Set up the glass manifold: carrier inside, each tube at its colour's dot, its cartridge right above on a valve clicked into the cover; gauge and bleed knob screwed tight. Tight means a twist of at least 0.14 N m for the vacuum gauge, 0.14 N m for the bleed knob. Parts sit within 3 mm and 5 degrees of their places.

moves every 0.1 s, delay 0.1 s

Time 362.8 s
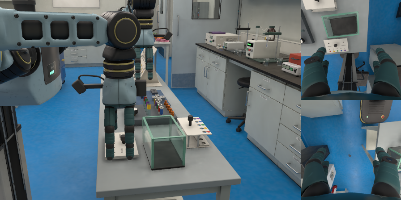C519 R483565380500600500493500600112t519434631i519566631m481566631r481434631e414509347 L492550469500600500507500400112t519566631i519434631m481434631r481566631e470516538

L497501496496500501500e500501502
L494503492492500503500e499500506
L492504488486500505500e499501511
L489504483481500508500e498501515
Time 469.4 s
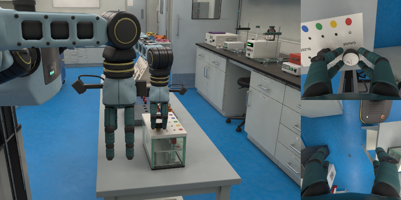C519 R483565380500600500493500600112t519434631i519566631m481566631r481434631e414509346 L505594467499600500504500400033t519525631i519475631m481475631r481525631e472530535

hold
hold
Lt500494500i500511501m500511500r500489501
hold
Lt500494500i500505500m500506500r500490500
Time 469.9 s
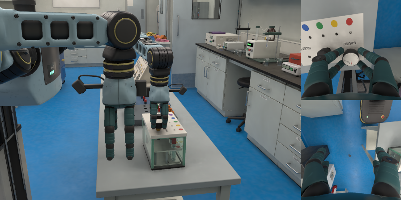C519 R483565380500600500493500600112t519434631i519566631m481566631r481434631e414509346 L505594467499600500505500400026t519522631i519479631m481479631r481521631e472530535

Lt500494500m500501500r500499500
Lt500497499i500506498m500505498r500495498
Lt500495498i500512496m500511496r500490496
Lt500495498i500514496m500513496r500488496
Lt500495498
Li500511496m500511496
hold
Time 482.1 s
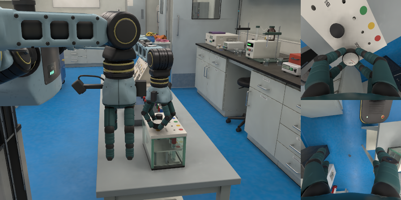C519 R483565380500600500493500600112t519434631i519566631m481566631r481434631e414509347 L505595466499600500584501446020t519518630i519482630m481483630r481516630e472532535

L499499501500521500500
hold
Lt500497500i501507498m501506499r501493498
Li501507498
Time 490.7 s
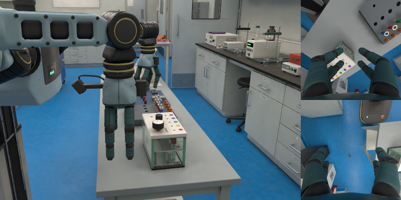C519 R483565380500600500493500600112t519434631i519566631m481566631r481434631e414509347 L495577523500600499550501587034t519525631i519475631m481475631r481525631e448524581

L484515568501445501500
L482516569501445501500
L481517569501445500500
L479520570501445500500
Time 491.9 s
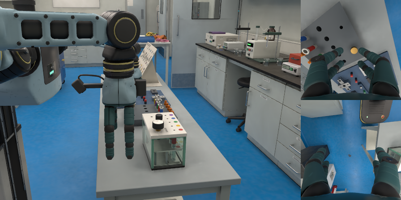C519 R483565380500600500493500600112t519434631i519566631m481566631r481434631e414509346 L476606584500600499406500533034t519525631i519475631m481475631r481525631e404532598

L495523506501489500500
L497516503500493499500
L498511501500495499500
L498507500
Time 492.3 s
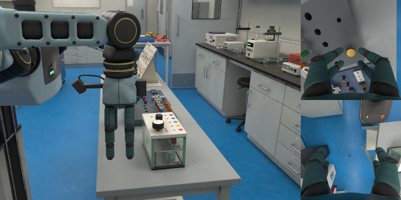C519 R483565380500600500493500600112t519434631i519566631m481566631r481434631e414509346 L475614587500600500402500520034t519525631i519475631m481475631r481525631e404533598

hold
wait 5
L500499499
hold
hold
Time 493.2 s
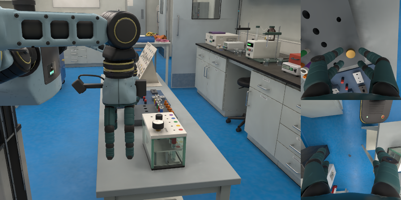C519 R483565380500600500493500600112t519434631i519566631m481566631r481434631e414509346 L474615587500600500402500519034t519525631i519475631m481475631r481525631e404533598

hold
L499504500t500495500i500504500m500504500r500496500
L499508500
L499511500t500495500i500504500m500504500r500496500
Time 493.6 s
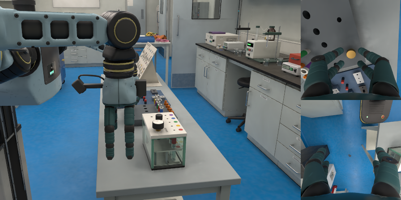C519 R483565380500600500493500600112t519434631i519566631m481566631r481434631e414509346 L475616587500600500402500519030t519523631i519476631m481476631r481524631e404533598

L499512500t500496500i500504500m500504500r500496500
L499510500t500499500i500501500m500500501r500499500
L499507500t500496499i500506499m500505499r500494499
Lt500499500i500502500m500502500r500498500
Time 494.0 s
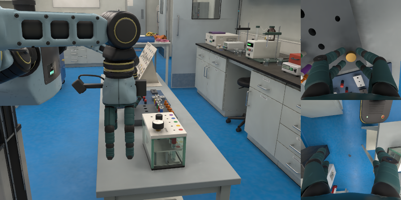C519 R483565380500600500493500600112t519434631i519566631m481566631r481434631e414509346 L475620587500600500402500519022t519519631i519480631m481479631r481520631e405534598

Lt500496499i500505499m500505499r500495499
Lt500501500i500499500m500499500r500501500
Li500499501m500500501r500501501
Lt500502501r500501501
hold
Lt500496500i500505500m500505500r500495500
Lt500495500m500506500
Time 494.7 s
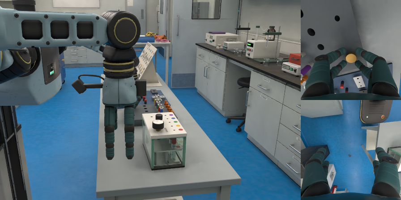C519 R483565380500600500493500600112t519434631i519566631m481566631r481434631e414509346 L475620587500600500402500519020t519518631i519482631m481482631r481518631e406534598

Lt500495500i500506500m500506500r500495500
Lt500495500i500505500m500506500r500495500
Lt500495500i500505500m500506500r500495500
Lt500495500i500505500m500506500r500495500
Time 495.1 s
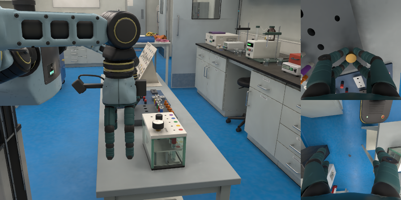C519 R483565380500600500493500600112t519434631i519566631m481566631r481434631e414509346 L475620587500600500402500519007t519511631i519488631m481489631r481512631e406534598

Lt500495500i500505500m500506500r500495500
Lt500495500i500505500r500495500
L499496500t500498499i500503499m500503499r500497499
L499489499500499500500t500496497i500507496m500508496r500493496
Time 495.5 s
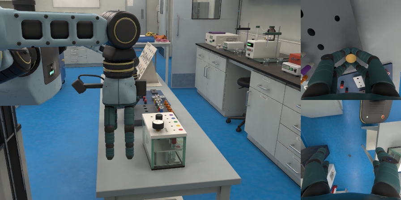C519 R483565380500600500493500600112t519434631i519566631m481566631r481434631e414509346 L475620587500600500402500519000t519507632i519492632m481493632r481508632e406534598

L500479495500496500500t500493496i500512494m500512493r500488494
L502468486500490500500t500492496i500513494m500513493r500487494
L506463471500482500500m500513494
L510463454500472500500i500512494
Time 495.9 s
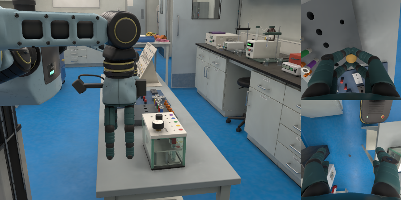C519 R483565380500600500493500600112t519434631i519566631m481566631r481434631e414509346 L475613584500600500401500512000t519506630i519494631m481495631r481507631e404533598

L514467439500464500500m500512494r500488494
L516473430500457500500
L517478424500453500500
L517481422499449500500e555500487
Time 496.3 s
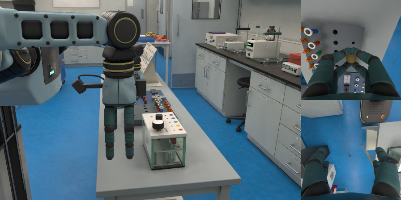C519 R483565380500600500493500600112t519434631i519566631m481566631r481434631e414509346 L480603565500600501404500471000t519506630i519494630m481495631r481507631e411533598

L517481420499447500500
L517482420499446500500
L518482418499447500500
L519482418499449500500
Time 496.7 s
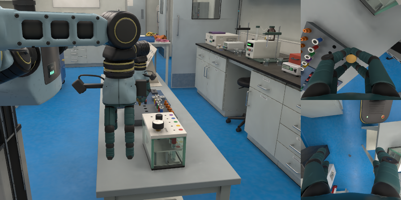C519 R483565380500600500493500600112t519434631i519566631m481566631r481434631e414509347 L487597542500600501432500427000t519506630i519494630m481495631r481507631e430533593

L520482420499453499500e561496453
L520483424499459499500
L517487434499467499500
L514491447499475499500
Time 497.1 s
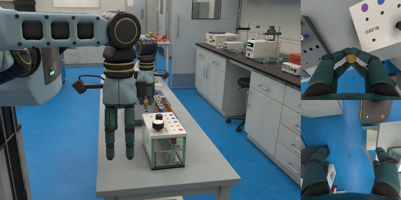C519 R483565380500600500493500600112t519434631i519566631m481566631r481434631e414509347 L495591512500600501484500401000t519506630i519494630m481495631r481507631e451532578

L510496461499483499500
L507501474499489499500
L505504484
L502505492499496500500
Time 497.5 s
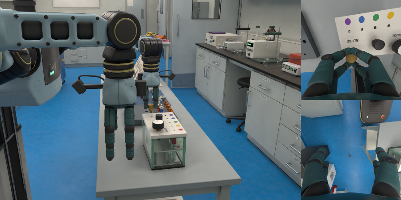C519 R483565380500600500493500600112t519434631i519566631m481566631r481434631e414509347 L499590499500600500504500400000t519506630i519494630m481495631r481507631e461532567

L501504496
L500503499
hold
L499500501500500499500
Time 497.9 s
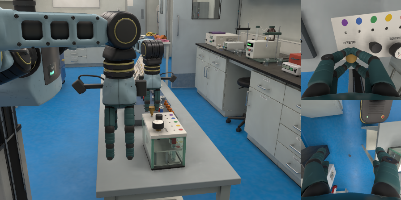C519 R483565380500600500493500600112t519434631i519566631m481566631r481434631e414509347 L500592498500600500507500400000t519506630i519494630m481495631r481507631e462533564

hold
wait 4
L499499502
hold
hold
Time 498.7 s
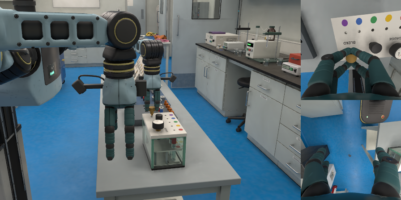C519 R483565380500600500493500600112t519434631i519566631m481566631r481434631e414509347 L500592498500600500507500400000t519506630i519494630m481495631r481507631e462533565

hold
L498500502
L498501502500500501500
L498502502
L499503502
L499504501
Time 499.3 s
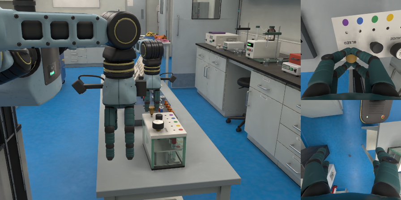C519 R483565380500600500493500600112t519434631i519566631m481566631r481434631e414509347 L499592498500600500507500400000t519506630i519494630m481495631r481507631e462534565

L499505501
L499505501
L499504501
L499503501
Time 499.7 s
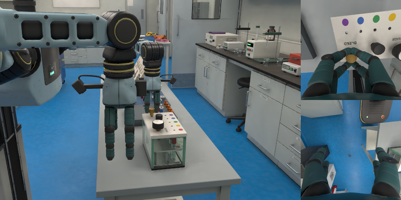C519 R483565380500600500493500600112t519434631i519566631m481566631r481434631e414509347 L500594498499600500507500400000t519506630i519494630m481495631r481507631e462534565

hold
L498501501
hold
hold
L499500501500522500500e500497500
